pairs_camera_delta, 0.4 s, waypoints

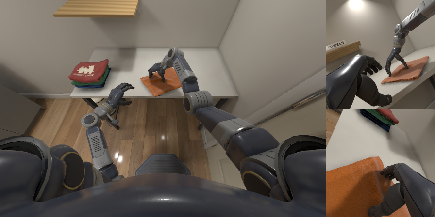R -44 -213 774, -1 49 87, -89 -40 21, 91, tips 14 -4 124, 21 102 125, 4 102 125, -12 102 121, -28 102 104. L -184 -78 624, 48 -19 85, -21 92 32, 70, tips 15 -4 124, 21 -89 125, 4 -89 125, -13 -90 121, -28 -91 109. Base. Head 0 60. Camera 584, 0 -50 -87

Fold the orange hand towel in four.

R: position x=+0 y=+14 z=-8 rotation rx=+0.0 ry=-5.1 rz=-8.3 thumb thumb_x=+1 thumb_y=-1 thumb_z=+0 index index_x=+0 index_y=-3 index_z=+1 middle middle_x=+0 middle_y=+0 middle_z=+0 ring ring_x=+0 ring_y=+0 ring_z=+0 little little_x=+0 little_y=+0 little_z=+0 | L: position x=+0 y=+0 z=+0 grip=+1 thumb thumb_x=+0 thumb_y=+1 thumb_z=+0 index index_x=+0 index_y=+0 index_z=+0 middle middle_x=+0 middle_y=+0 middle_z=+0 ring ring_x=+0 ring_y=+0 ring_z=+0 little little_x=+0 little_y=+0 little_z=+0 | base forward=+0 left=+0 turn_left=+0.0 | head pan=-0.1 tilt=-0.1
